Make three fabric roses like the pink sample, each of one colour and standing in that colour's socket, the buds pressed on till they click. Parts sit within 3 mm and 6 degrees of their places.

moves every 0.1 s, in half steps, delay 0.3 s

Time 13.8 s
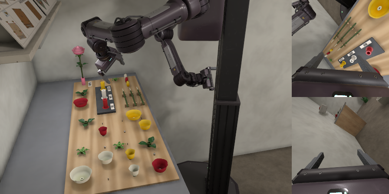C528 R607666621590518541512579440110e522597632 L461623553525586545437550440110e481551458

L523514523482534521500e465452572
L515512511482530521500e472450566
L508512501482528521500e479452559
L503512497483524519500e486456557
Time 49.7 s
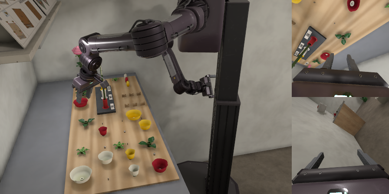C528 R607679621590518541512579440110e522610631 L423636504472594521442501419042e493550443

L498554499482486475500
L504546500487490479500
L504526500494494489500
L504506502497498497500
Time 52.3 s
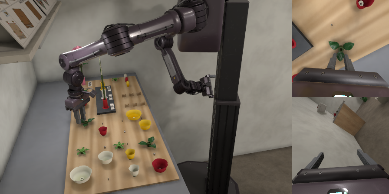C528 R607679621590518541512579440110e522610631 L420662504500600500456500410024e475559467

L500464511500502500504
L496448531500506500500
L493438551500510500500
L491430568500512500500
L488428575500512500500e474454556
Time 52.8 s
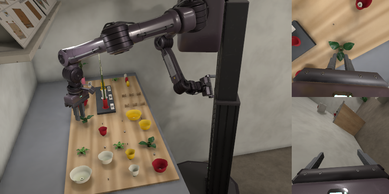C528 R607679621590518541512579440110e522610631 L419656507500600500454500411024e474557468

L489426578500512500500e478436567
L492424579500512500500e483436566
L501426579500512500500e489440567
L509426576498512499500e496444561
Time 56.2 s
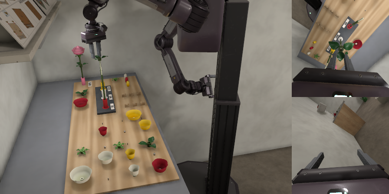C528 R607679622590518541512579440110e522610632 L434609565500600500425500433024e473518505

L503548499
L503548499
L503546499
L502536501
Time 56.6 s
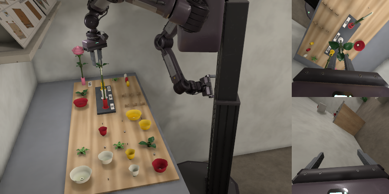C528 R607679622590518541512579440110e522610631 L434619565500600500426500433024e471523506

L503526499
L503514497
hold
hold
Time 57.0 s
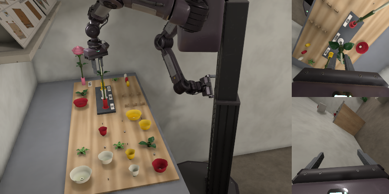C528 R607679622590518541512579440110e522610631 L434629565500600500425500433024e470528507

hold
L501498498499500502511
hold
hold
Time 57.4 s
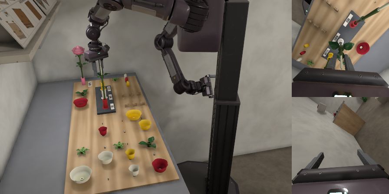C528 R608679622590518541512579440110e522610631 L434630565500600500425500433024e470528507

L503498499
hold
hold
L503492499
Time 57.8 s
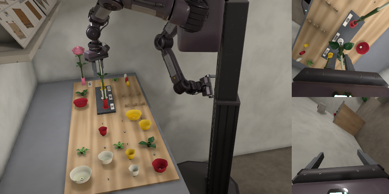C528 R607679622590518541512579440110e522610631 L434630565499600500425499433035e470528507

L503480499
L501466498500502500507
L503458497
L504444495500508500500e512466497
L508422492500516500500e518452493
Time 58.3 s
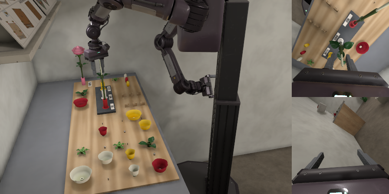C528 R607679622590518541512579440110e522610631 L434626565499600500425499434035e470526506

L513408484500520500500e521446481
L521408470501524498500e525444467
L532426451501526498500
L544452432500526500500
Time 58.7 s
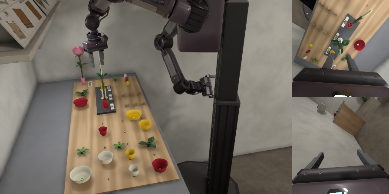C528 R607679622590518541512579440110e522610632 L435610564499600500419499442042e474516503

L552482420500524500500
L554506414498522499500
L555524412498522499500e524498419
L556532413500522500500e527504420
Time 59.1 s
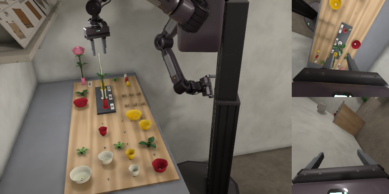C528 R608679622590518541512579440110e522610632 L442599553499600500410499457042e480507487

L557536418500520500500
L555538417498520499500
L554540419498522499500e524542417
L554542419500522500500
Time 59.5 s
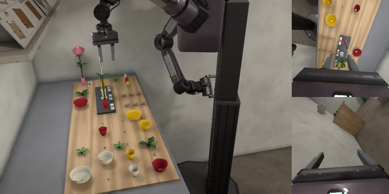C528 R607679621590518541512579440110e522610632 L454605534499600500404499473042e486509468

L552544418500520500500
L552546420498520499500e544560423
L553546421498522499500e552570424
L553546422498522499500e564576425
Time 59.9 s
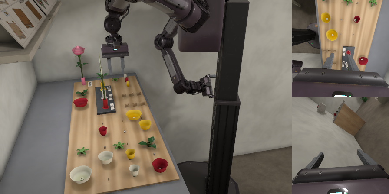C528 R607679621590518541512579440110e522610632 L467615513499600501400499490042e494518450

L552548424500520500500e580594430
L554550423500520500500e596602439
L554548423498522499500e609590453
L552550424497522501500e614574466
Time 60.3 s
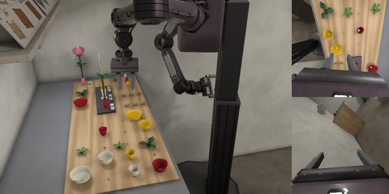C528 R607679621590518541512579440110e522610632 L478626496500600501400500507042e510537433

L547550431499520502500e613546481
L545548434498520499500e600516490
L543548436498520499500e588494496
L538548442499518502500e573480503
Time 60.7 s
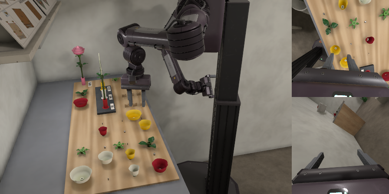C528 R608679621590518541512579440110e522610631 L489637480499600501403499522042e535553425

L531548452499516502500e555486504
L523544466499514502500
R502500501 L513530484499510502500
L506512496
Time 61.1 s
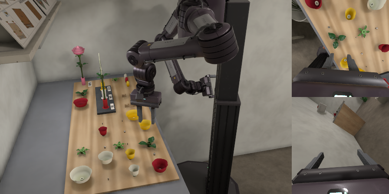C528 R608679621590518541512579440110e522610632 L497647468500600500406500535042e552551425

L502500501
hold
hold
hold
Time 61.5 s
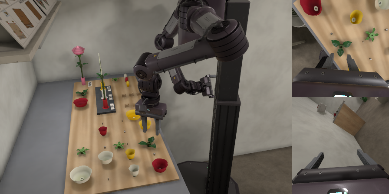C528 R607679621590518541512579440110e522610631 L499653465499600500408499540042e554551426

hold
L500498504
hold
hold
hold
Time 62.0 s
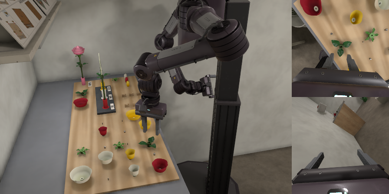C528 R608679621590518541512579440110e522610631 L499653465499600500408499540042e553551426

L504512502500502500500
L504526502
L503530503
L501526503500500500500
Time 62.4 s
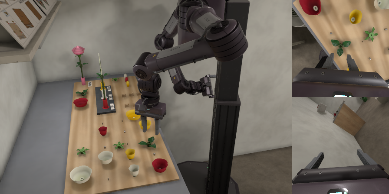C528 R608679621590518541512579440110e522610631 L499655465499600500409499541042e552551425

L502524501
L504520502e477492499
L504512502
hold
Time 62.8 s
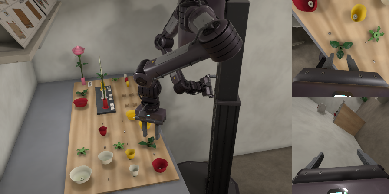C528 R607679621590518541512579440110e522610631 L499661465500600500409500541042e548550425

hold
L502496501500500500478
hold
hold
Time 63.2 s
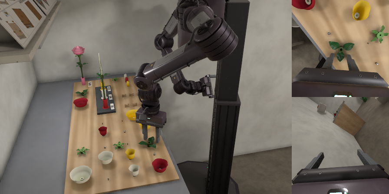C528 R607679621590518541512579440110e522610632 L499662465500600500409500541042e546549425

hold
hold
L501500503500500500493
hold
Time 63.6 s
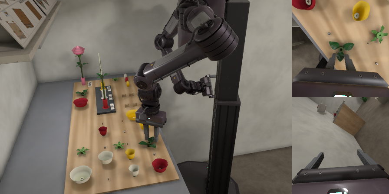C528 R607679621590518541512579440110e522610632 L499662465500600500409500541025e546549425

hold
L499480506500504500500
L495458513500508500500
L482440532500516500500
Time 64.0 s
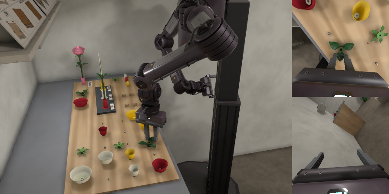C528 R607679621590518541512579440110e522610632 L499661465500600500409500541024e545549425

L469432552500524500500
L459428565498526499500
L454430572498528499500
L453434574500528500500
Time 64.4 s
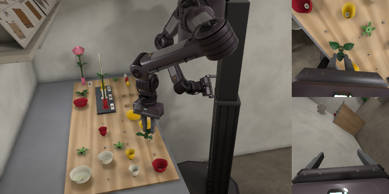C528 R608679621590518541512579440110e522610632 L495650471499600500414499551024e543550425

L453434574500526500500
L453434575500526500500
L452438577500526500500e395470542
L452438577500526500500e399452553
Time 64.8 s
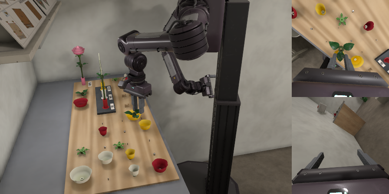C528 R607679621590518541512579440110e522610632 L484635487499600500426500568024e522549427

L452438577500526500500e410442559
L451440579500528500500e422428565
L451440579500528500500e435418572
L452438577502526501500e452410577
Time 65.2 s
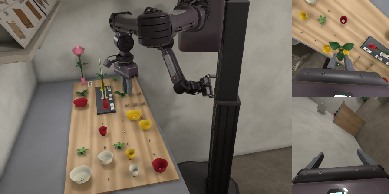C528 R607679621590518541512579440110e522610631 L471620506500600500444500583024e500540438

L453440575502526501500e466408581
L454444572500526500500e473424580
L457450566500524500500e476448572
L461458562502522501500e481462566
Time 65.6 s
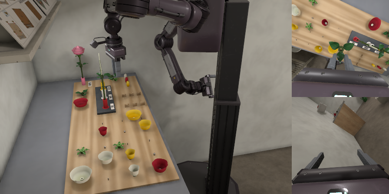C528 R607679621590518541512579440110e522610631 L460607522500600500462500592024e489520455

L467466553502520501500e490460563
L478484536500516500500e494474545
L490498519500508500500e493492527
L498504506
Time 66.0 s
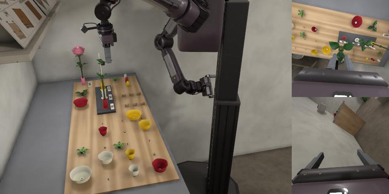C528 R607679621590518541512579440110e522610631 L452599534500600500476500597024e485510470

L500502500501502503500
hold
L503498499500500500500
hold
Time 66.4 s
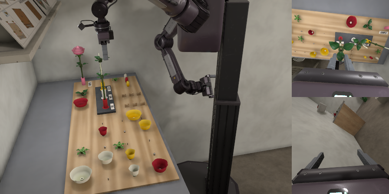C528 R607679621590518541512579440110e522610632 L450600536499600500480500598024e484509473

L502500501
L503512499
L502524496
L501530498
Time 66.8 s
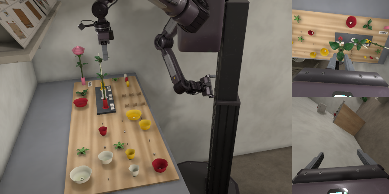C528 R608679621590518541512579440110e522610632 L450600536500600500480500598024e484509473

L503530499
L503532499
L503536499
L502542501
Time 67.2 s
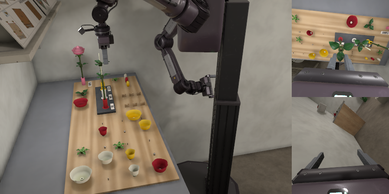C528 R607679621590518541512579440110e522610632 L450607536500600500480500598024e482512473

L502546501
L502548501
L504548500
L504548500e486520512
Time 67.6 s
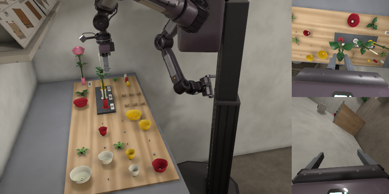C528 R607679621590518541512579440110e522610632 L450616536500600500480500598024e479516474

L504544502e488518512
L504536502e489518511
L503528499
L503514499
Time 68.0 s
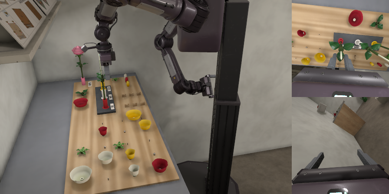C528 R608679621590518541512579440110e522610632 L450626536500600500480500598024e476521476

L503504499
hold
hold
hold
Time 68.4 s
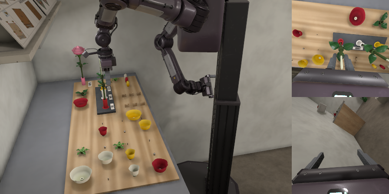C528 R608679621590518541512579440110e522610632 L450630536500600500480500598024e475523476

hold
L501498498
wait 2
L503498499
hold
L503498499500500500511
hold
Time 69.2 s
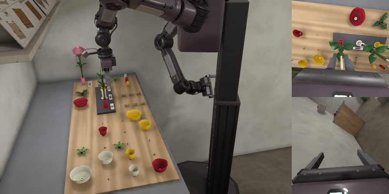C528 R607679621590518541512579440110e522610632 L450630536500600500480500598024e475523476

hold
hold
L502498501
L502486501
L502474501500500500525
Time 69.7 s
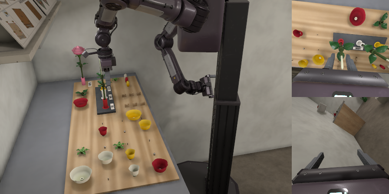C528 R607679621590518541512579440110e522610632 L450630536500600500480500598035e475523476

L503468499
L506468496
L512476483500496500500
L517490464500492500500
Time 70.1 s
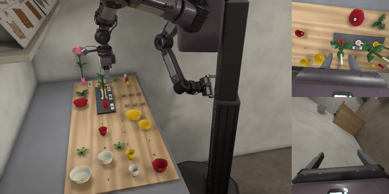C528 R607679621590518541512579440110e522610632 L450625536500600500480500598060e476521475

L526506439500490500500e520520437
L531518417500488500500e529532421
L522526407500488500500
L508528404500488500500e541538424
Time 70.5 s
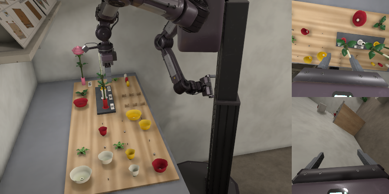C528 R607679622590518541512579440110e522610632 L453623528500600500475500597060e480521466

L494530406500488500500e540546432
L483532406500486500500e540544443
L476530407497488501500e538542451
L471530409497488501500
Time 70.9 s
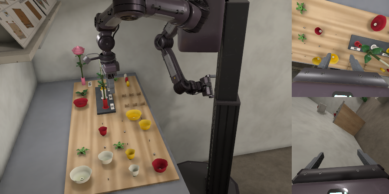C528 R608679621590518541512579440110e522610631 L455630505500600501465499594060e490530449

L468530412500488500500
L463530413500488500500e523532477
L463530413499486502500e514526487
L463530413499486502500e508524492
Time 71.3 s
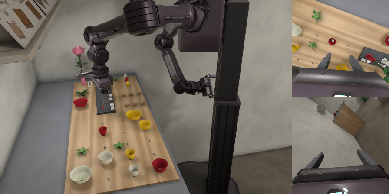C528 R607679621590518541512579440110e522610631 L449637487500600500457500590060e498538440

L462528416499488502500e501522498
L465530420500488500500
L466530427499490502500
L469528435497490501500
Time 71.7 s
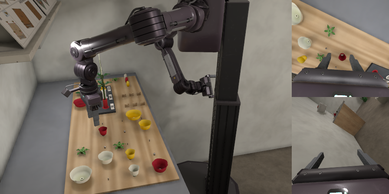C528 R608679621590518541512579440110e522610631 L439645465500600501448500585060e501543437

L478526449497492501500e483520508
L486524466499494502500
L494514482
hold
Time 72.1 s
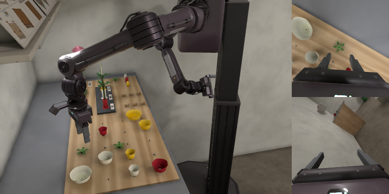C528 R607679621590518541512579440110e522610632 L433651451500600500442500581060e498547439

hold
hold
hold
hold
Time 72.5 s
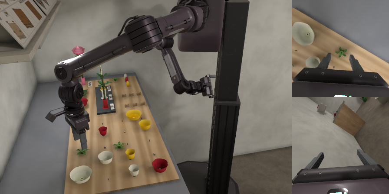C528 R608679621590518541512579440110e522609631 L432653450500600500441500581060e497548439

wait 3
L503514503
L505532504
L505536504
L502532501500500500500
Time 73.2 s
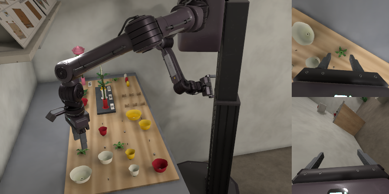C528 R608679621590518541512579440110e522609631 L432654450499600500441500581060e497548439

L502528501
L504524502
L504512502
L503502503
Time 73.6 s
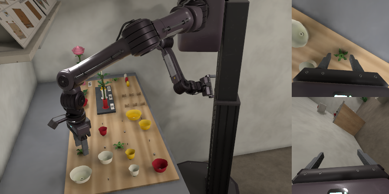C528 R607679621590518541512579440110e522609631 L432663450500600500441500581060e495551441

hold
L502498501500500500480
L502498501
hold
hold
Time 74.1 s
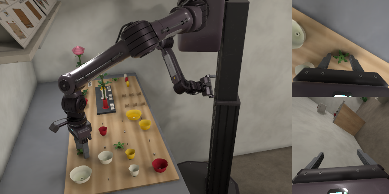C528 R608679621590518541512579440110e522609631 L433664450500600500441500581060e494552442

hold
hold
hold
L502496501500500500492
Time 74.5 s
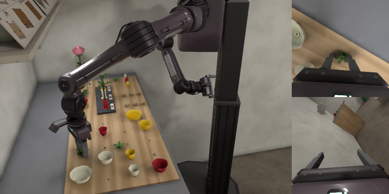C528 R607679621590518541512579440110e522609631 L433664450500600500441500581045e494552442

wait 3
L501480507
L502460516
L499444539500502500500
L497438564
L495436583500504500500
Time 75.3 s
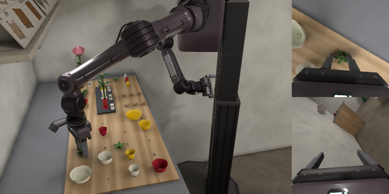C528 R607679621590518541512579440110e522609631 L432661451500600500441500581045e495551441

L494440591
L492444595500502500500e471476527
L492446595500502500500
L492448596
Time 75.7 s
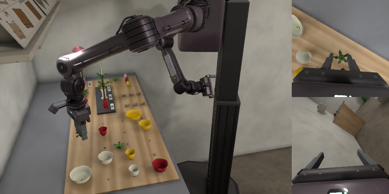C528 R608679621590518541512579440110e522609631 L431646468499600500443499582045e493547442

L493450599501504498500
L493452597e458474554
L493450597500502500500e460462559
L496450601500502500500e462460564
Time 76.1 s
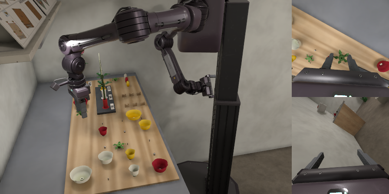C528 R607679621590518541512579440110e522610632 L428635489500600500445500583045e486542450

L499450600500504500500e467458567
L501452596e471464568
L502450597500502500500e476462572
L508450599500502500500e479462574
